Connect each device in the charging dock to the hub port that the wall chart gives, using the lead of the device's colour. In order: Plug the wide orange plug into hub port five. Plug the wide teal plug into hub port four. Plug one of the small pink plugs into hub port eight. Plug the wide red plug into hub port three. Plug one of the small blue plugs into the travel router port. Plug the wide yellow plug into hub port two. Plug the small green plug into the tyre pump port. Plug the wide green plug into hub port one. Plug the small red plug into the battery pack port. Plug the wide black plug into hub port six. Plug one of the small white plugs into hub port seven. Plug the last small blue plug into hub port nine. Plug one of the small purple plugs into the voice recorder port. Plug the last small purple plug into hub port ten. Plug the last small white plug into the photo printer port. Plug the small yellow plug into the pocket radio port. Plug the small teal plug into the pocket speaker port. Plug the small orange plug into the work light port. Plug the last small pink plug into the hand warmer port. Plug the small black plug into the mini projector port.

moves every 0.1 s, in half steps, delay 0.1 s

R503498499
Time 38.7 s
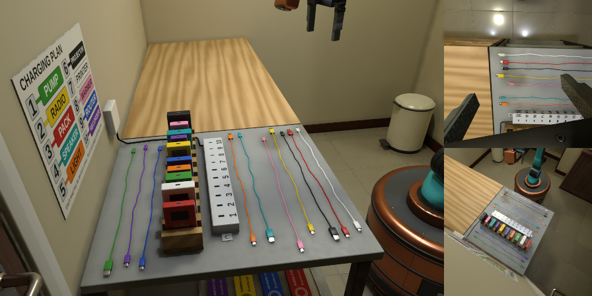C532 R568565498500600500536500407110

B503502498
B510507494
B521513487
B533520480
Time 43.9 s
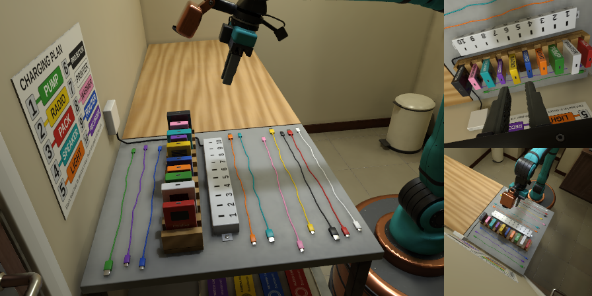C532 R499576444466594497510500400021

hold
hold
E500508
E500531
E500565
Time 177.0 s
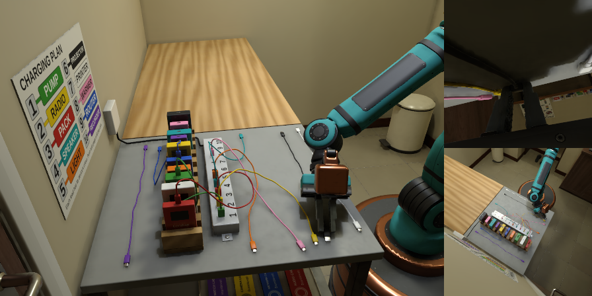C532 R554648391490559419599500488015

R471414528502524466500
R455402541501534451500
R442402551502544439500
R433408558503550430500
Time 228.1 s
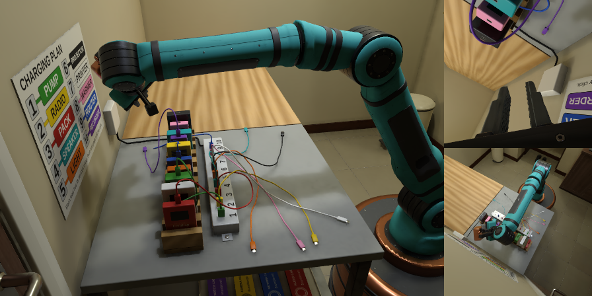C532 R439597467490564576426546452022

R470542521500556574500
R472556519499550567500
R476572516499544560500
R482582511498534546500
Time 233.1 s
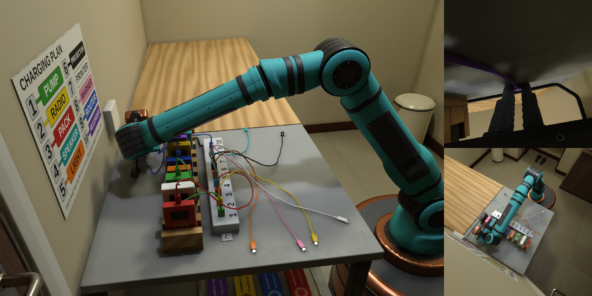C532 R430648491487559580401500483011

R516392499490500500500
R531376499478500498500
R555370501460500497500
R577372501444500495500
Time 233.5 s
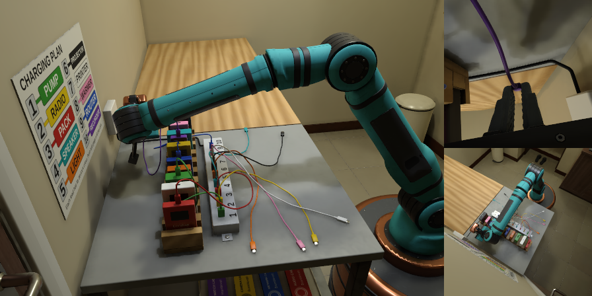C532 R431636491487562577401500484011

R598388498428502494500
R610408496418502493500
R619434493410502492500
R623456493406500490500
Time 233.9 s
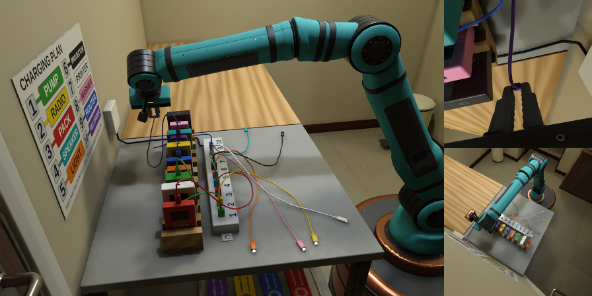C532 R447616491490587548401497485011

R625480490406502490500
R625498490405502488500
R627520489405502489500
R626538490405502488500
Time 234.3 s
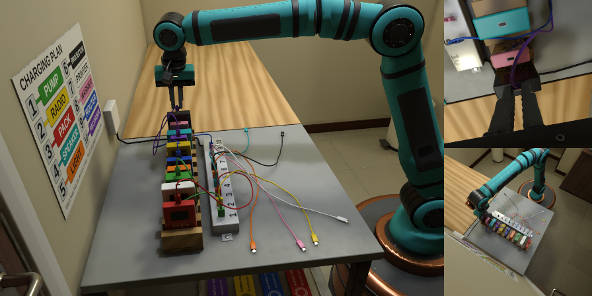C532 R466613489495600501401495488011

R618558492411502487500
R604572492421502489500
R577580494437502491500
R549580495454500494500
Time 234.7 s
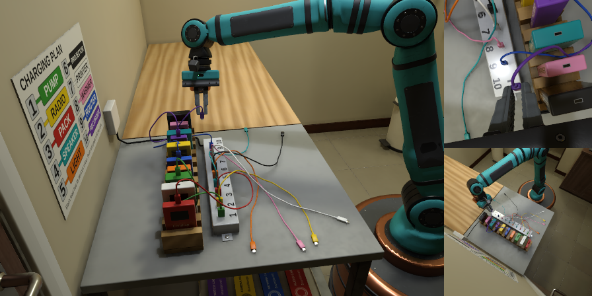C532 R483622488500590455401496491011

R518572496472500495500
R496560496
R486542495
R488526497
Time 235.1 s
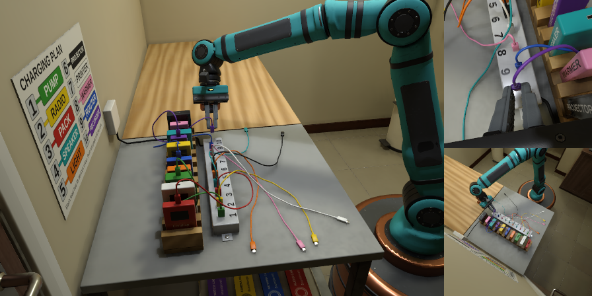C532 R486633487502581442400497491011

R492514497
hold
hold
R502498498
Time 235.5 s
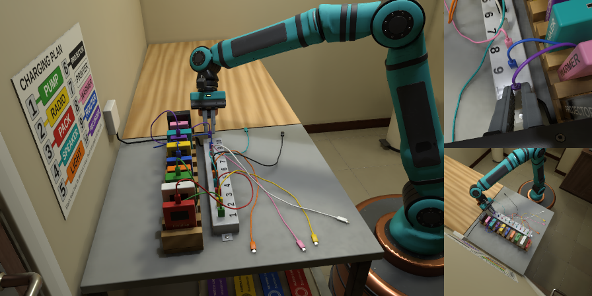C532 R484636487502581441400497492011

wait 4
R502498496
hold
hold
hold
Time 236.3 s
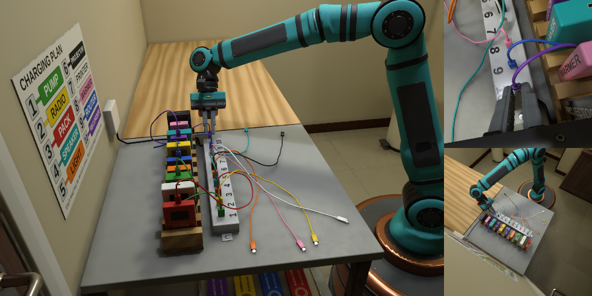C532 R485636487502581442400497492011

R502502498
R504506500500500502500
R504510500
R504510500
R502510498
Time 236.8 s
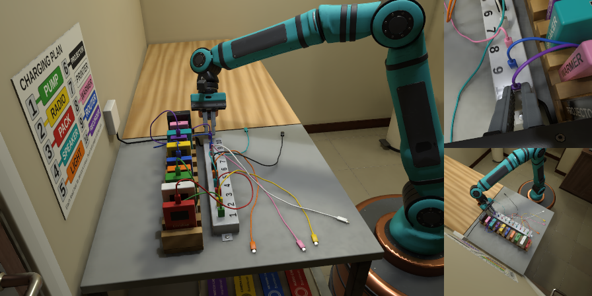C532 R485638487502581441400496491011

R500512498
R500512496
R500512496
R502514496
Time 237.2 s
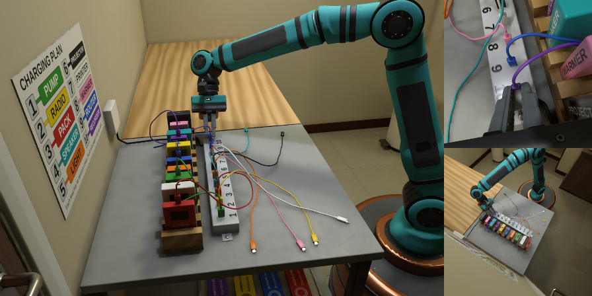C532 R485639487502581441400496491011

R502518496
hold
hold
R502504496
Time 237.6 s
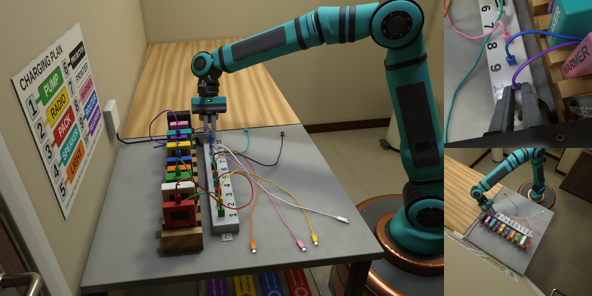C532 R485641487502581441400496492011

R502500498
hold
hold
R502496498
R502496498500500500500
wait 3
R502496498500500500511
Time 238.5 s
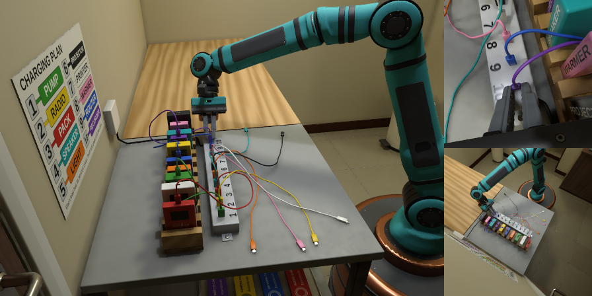C532 R485641487502581441400496492011

hold
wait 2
R502496500
R502490504
R501476512
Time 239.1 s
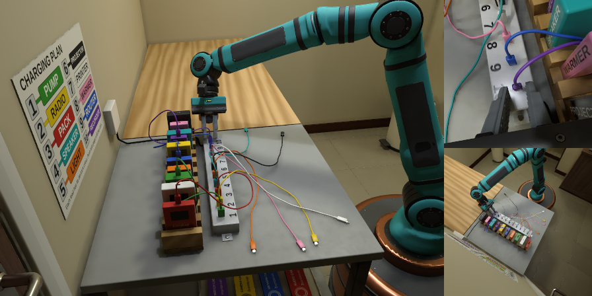C532 R485640487502581441400497491022

R502454524
R501428530
R501398532
R502372524502500502500
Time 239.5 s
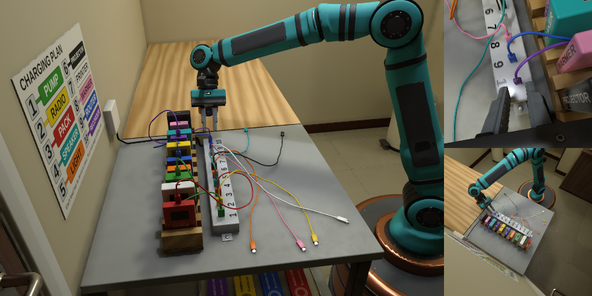C532 R485632491502581441400497492022

R503352514502498502500
R508350501499492506500
R513362485499480510500
R523388472498464516500
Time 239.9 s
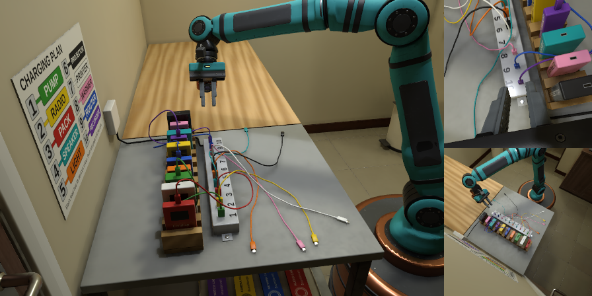C532 R485609493502581442401494488022

R533418458497448524500
R541448450497434530500
R546470445494426534500
R547486442492422535500
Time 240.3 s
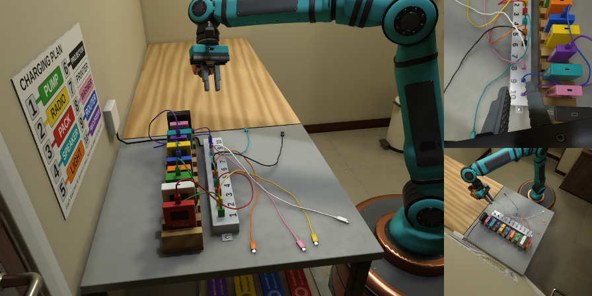C532 R490599488507581442409482464022

R549496441490420535500
R550502441490420536500
R551506441488420536500
R549508441485420536500
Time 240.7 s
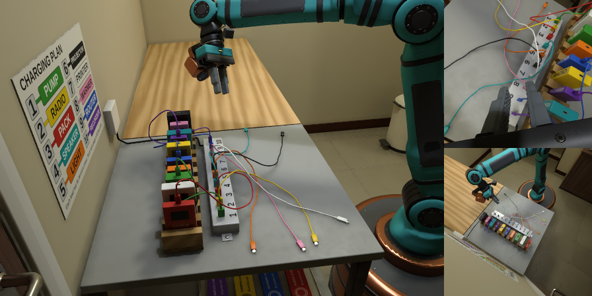C532 R498599477518581444442463428022

R550508441482422535500
R550508440481422533500
R550510441478422534500
R548510440477422533500
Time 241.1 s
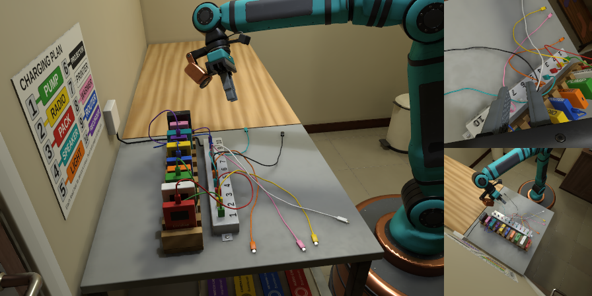C532 R504601470525580445478449417022

R548512442474422533500
R549512441472424533500
R549516442469424531500
R549516441468424532500
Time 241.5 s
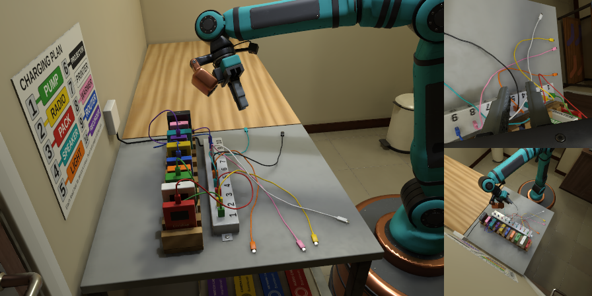C532 R512603460535577447528437427022

R549518442466424532500
R547516442464426530500
R549518442462426531500
R548518443460428531500
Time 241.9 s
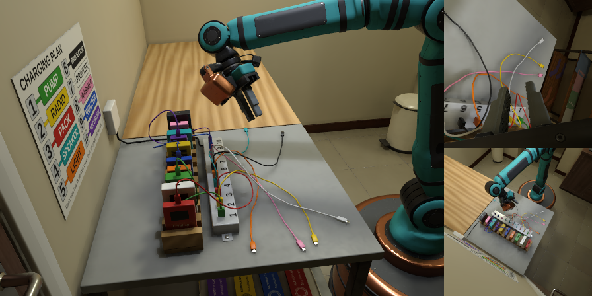C532 R520606451543574449563434459022

R548518442458428530500
R549518443456430529500
R548518441456430529500
R547518442455432528500
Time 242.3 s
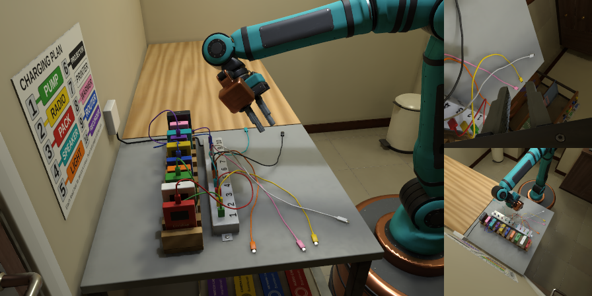C532 R527610442551570451581442502022

R547516443451432529500
R547516443449434527500
R548516443447434526500
R548518442446436525500
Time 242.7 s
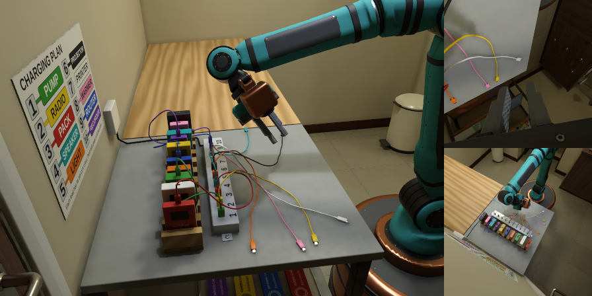C532 R534613433559566453580461545022

R547518444444438526500
R544520448448442525500
R539522455453450520500
R530522465464462515500
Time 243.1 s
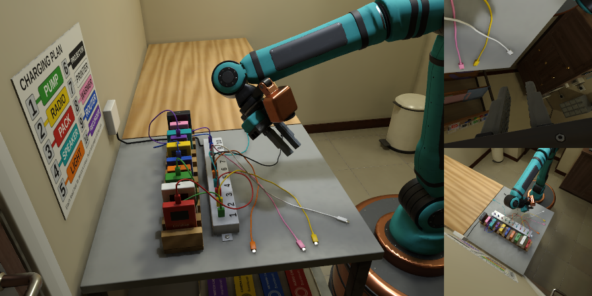C532 R541616424565561455564488576022

R520520478475476511500
R512514486485486506500
hold
R503502498
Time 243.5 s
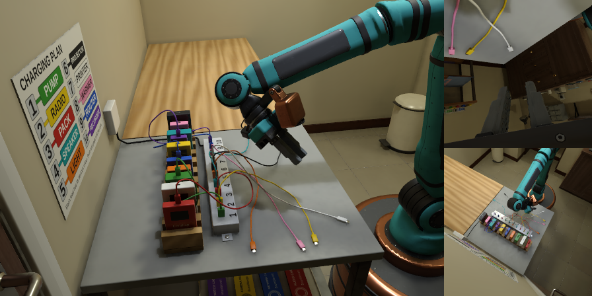C532 R544619421568559456555500584022

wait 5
R501498502
hold
hold
R508504495
R517508489
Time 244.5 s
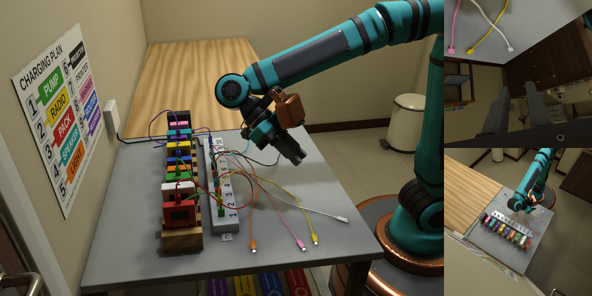C532 R543619421568559456555500584022

R533520474500498500500
R546530460
R562544445500496500500
R570554438500496500500
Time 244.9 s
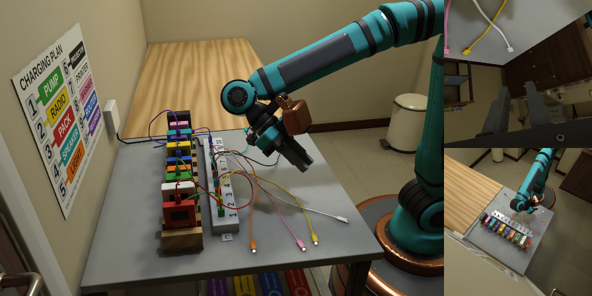C532 R549623416568559456554500584022

R569564441500496500500
R557568452500496500500
R538566467
R523560481
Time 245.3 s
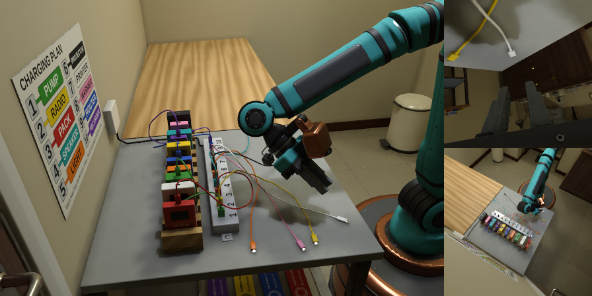C532 R559634408569559458552500586022

R511546491
R506532499
R503516501
hold
